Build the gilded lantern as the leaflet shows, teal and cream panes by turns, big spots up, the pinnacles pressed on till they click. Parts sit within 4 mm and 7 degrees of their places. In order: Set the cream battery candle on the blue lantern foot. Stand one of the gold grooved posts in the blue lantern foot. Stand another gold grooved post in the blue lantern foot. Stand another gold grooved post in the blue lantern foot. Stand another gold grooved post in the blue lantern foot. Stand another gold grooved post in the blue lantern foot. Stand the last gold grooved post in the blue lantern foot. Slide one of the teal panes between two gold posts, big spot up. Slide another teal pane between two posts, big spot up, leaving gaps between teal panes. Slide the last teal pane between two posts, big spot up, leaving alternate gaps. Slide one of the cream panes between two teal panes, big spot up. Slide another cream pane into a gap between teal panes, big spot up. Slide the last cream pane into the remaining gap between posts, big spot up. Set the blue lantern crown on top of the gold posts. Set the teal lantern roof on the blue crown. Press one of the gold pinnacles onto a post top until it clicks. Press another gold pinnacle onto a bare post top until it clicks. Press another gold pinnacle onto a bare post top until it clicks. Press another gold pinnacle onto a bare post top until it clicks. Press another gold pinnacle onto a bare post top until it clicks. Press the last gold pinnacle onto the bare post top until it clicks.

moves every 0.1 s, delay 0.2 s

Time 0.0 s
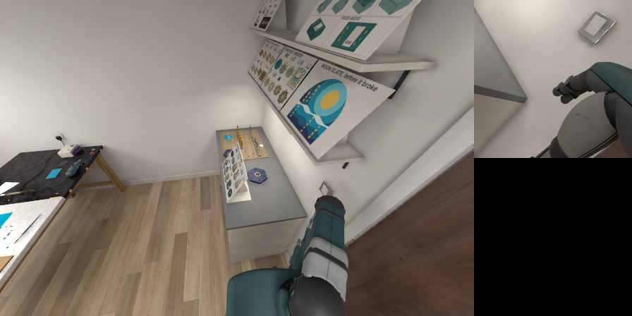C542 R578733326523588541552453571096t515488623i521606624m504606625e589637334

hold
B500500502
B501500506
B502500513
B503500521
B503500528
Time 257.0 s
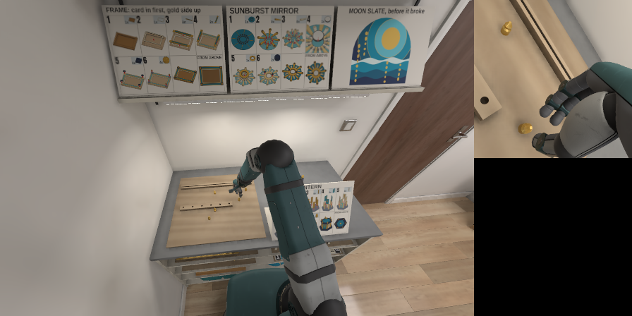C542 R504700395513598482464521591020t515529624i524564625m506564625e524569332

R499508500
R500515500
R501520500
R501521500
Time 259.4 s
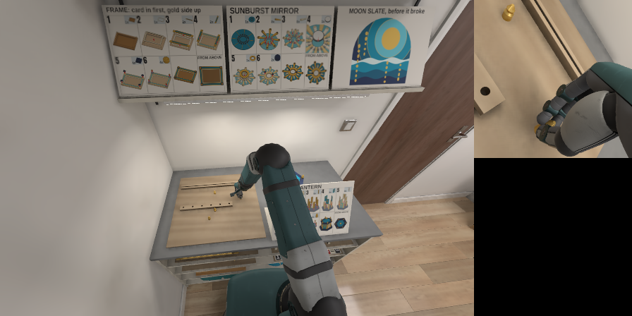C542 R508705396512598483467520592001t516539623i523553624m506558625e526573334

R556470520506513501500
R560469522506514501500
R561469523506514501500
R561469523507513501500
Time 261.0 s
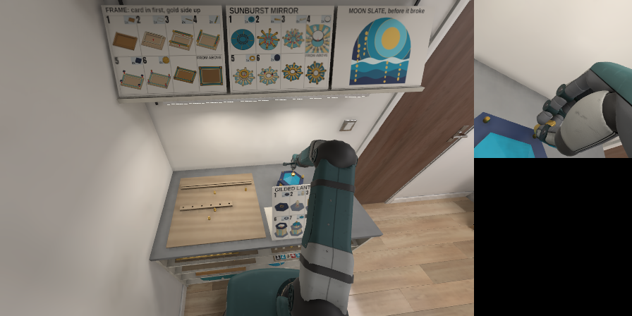C542 R591680429507599511526488596001t516539623i523553624m506558625e564571332

Rt499511496i499497499m499489494
hold
hold
R500502500500498498500
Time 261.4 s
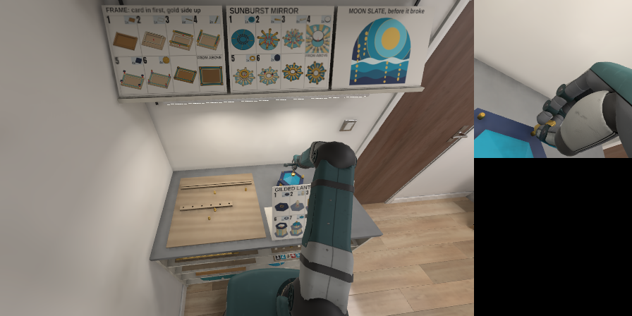C542 R592680429507599512526487596001t515539623i523553624m506558625e565571332

R500504501499496496500
R500506500
R500505500
R500504500
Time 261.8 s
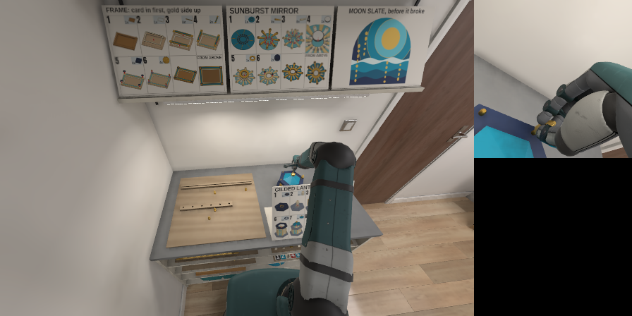C542 R592681429510599511522487597001t515539623i523553624m506558625e565572333

R500503500
hold
hold
hold
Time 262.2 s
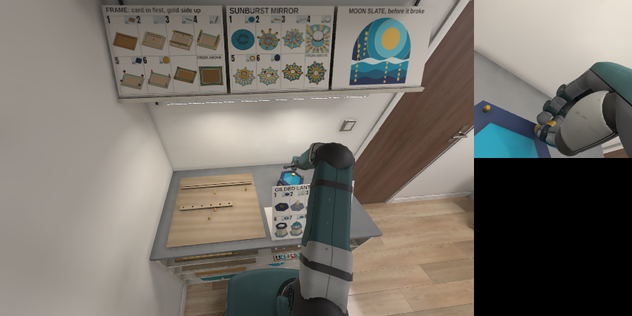C542 R592683429510599511522487597001t515539623i523553624m506558625e565573333

R499500499t498511496m500488494
R499502499
R499504499
R499505499t498509497i500498500m500489494
R499506499t498507498i500499500
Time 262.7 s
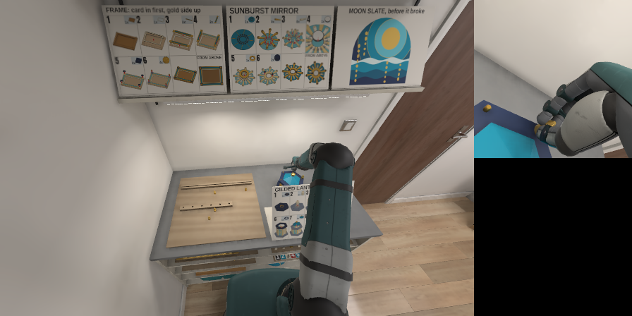C542 R592683428510599511522487597001t515539623i523553624m506558625e565573334

R499508498t499509497i500498500
R499510498t499511496m499488494
R499512497t500512495i499498499m498487493
Rt500512496m498488494
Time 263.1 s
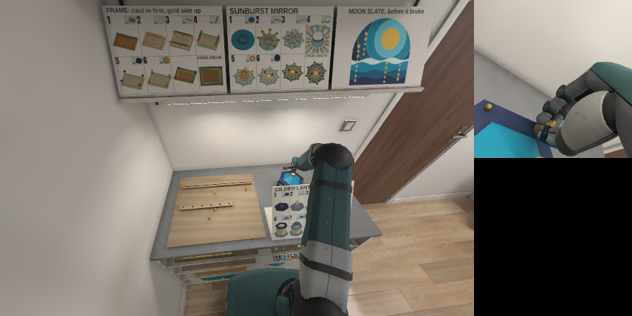C542 R592684429510599512522486597002t514539623i523552624m507559625e565574334

R499511498m499488494
hold
Rt502509497m500487494
hold
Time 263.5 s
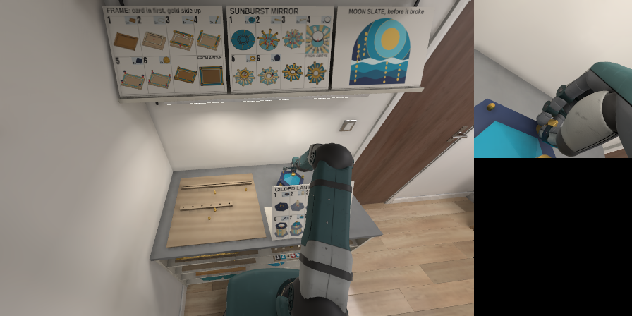C542 R591684429510599512522486597000t513541622i523552624m505560625e565574334

R499506499498499500500
R499503499
R499500499i500497499m500485492
R499498500t501507498i500498500m500488495
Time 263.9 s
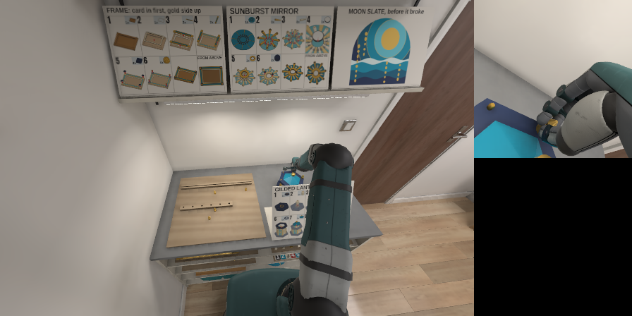C542 R591684428510599512521486597000t513541622i523552624m505560625e565574334

R500498500t500503499i500499500m500496498
Rt499500500i500502500m500502500
Rt500498500i500504500m500504500
Rt500496500i500506500m500505500
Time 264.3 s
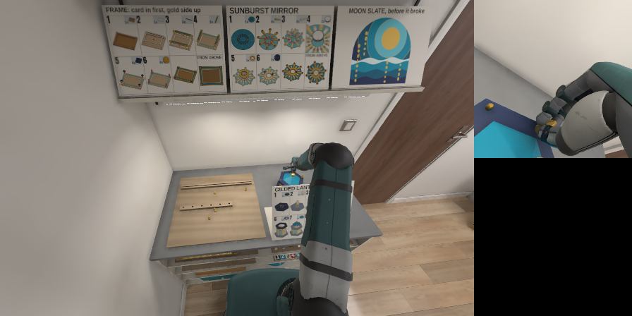C542 R591683428510599511521487597002t513539623i524552624m505560625e565573333

hold
hold
Rt500497500i500504500m500499500
Rt501496501i500505501
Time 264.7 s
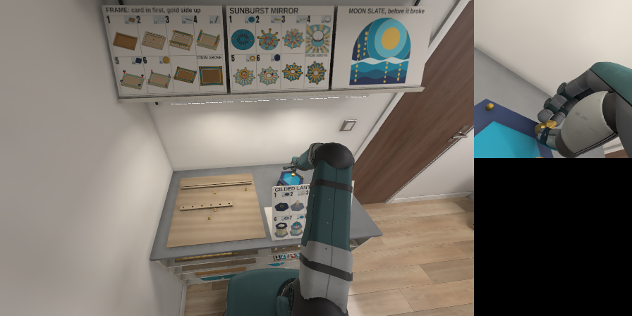C542 R591683428510599511521487597010t513536623i524557624m506565625e565573333

Rt501496501m501499500
Rt502496501i500503501
hold
hold
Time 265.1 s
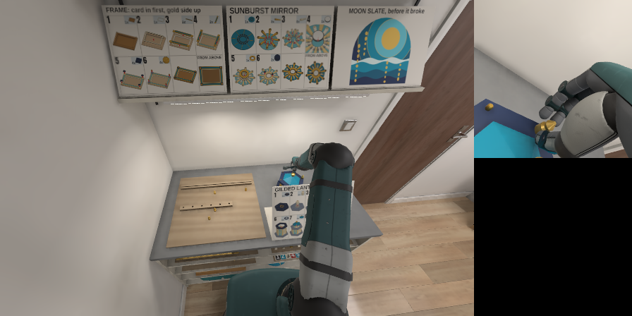C542 R591683428510599511521487597016t514532624i524562625m506564625e565573333

Rt500498501
Rt500498501
R499498500
R499495500t500497500
R496489498t500498500
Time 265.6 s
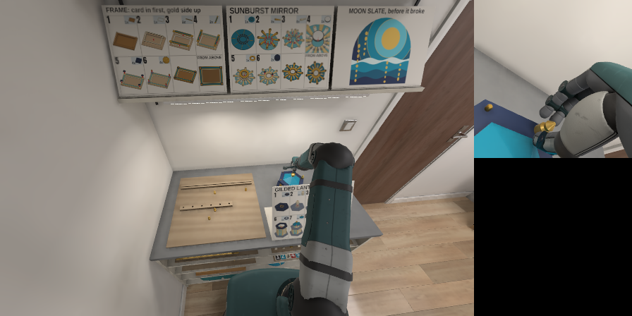C542 R591683428510599511521487597018t515531625i524563625m506564625e565573333

R490480495501498499500t501500500
R478475490501496498500t500501500
R465475485502493498500i500501500
R454481480502491497500
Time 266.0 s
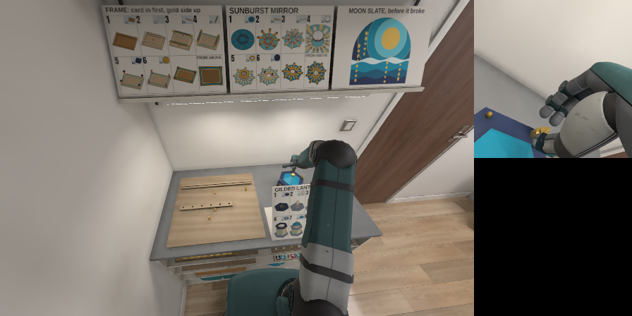C542 R586676426511599512518486597019t515529625i524563625m506564625e562566330

R446489476502489497500
R441496474502487497500
R438500474503486497500
R437502474503486497500
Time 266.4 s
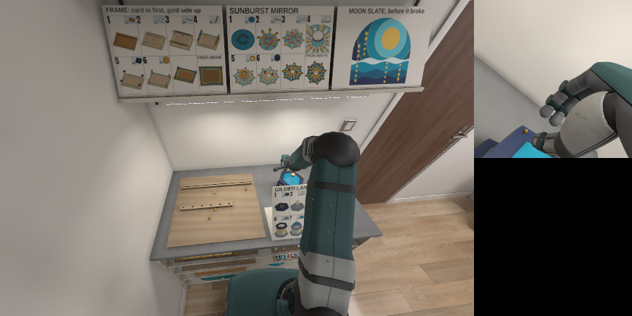C542 R565670417513598518502482598019t515530624i524564625m506564625e553556323

R437504473503485497500
R437507473503485497500
R438511474504485497500
R438516474504485498500
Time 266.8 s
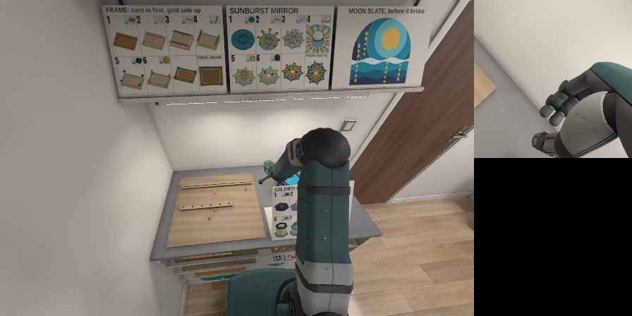C542 R540672406514596525480478595019t515530624i524564625m506564625e543552319

R439520474503484498500
R440523474503484498500
R441526474504484498500
R441527474504484498500
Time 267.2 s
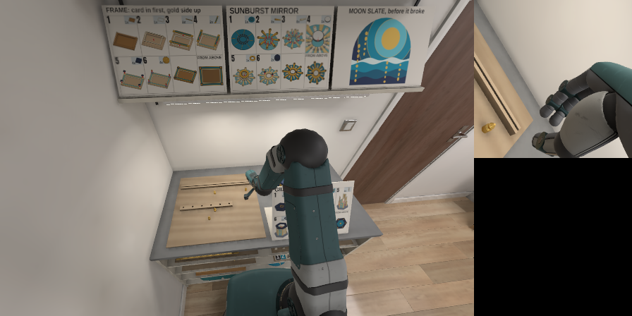C542 R515679396511594533459474587019t515530624i524564625m506564625e532555321

R441526475504484499500
R441526475504484499500
R441526474505484499500
R445524475504485499500
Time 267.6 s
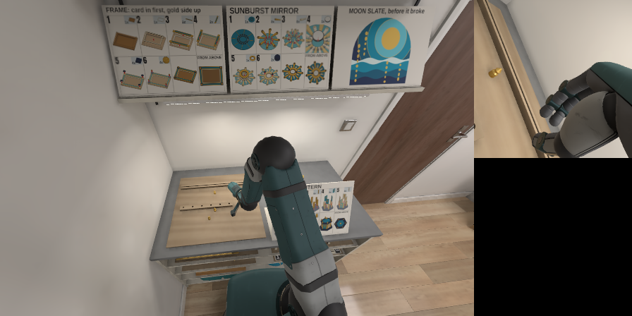C542 R491690386505591541439470574019t515530624i524564625m506564625e518564325

R451522478504487500500
R462517483503490500500
R474511488502493500500
R485505493501496500500
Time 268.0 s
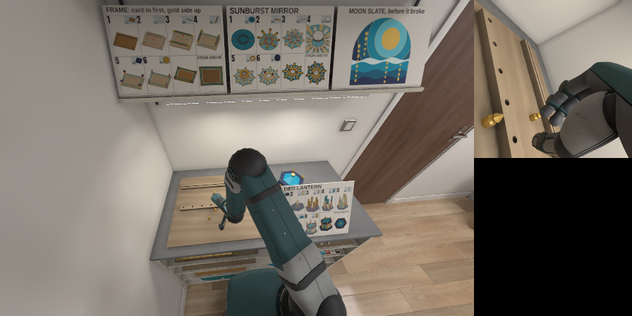C542 R472699377498588547426468559019t515530624i524564625m506564625e505573326

hold
R498501499
hold
hold
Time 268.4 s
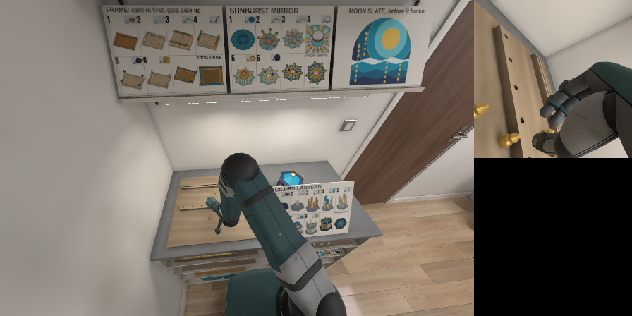C542 R468700376497588547424467556019t515530624i524564625m506564625e502575325

R500503499
R500508499
R500515500
R500520500
R501521500
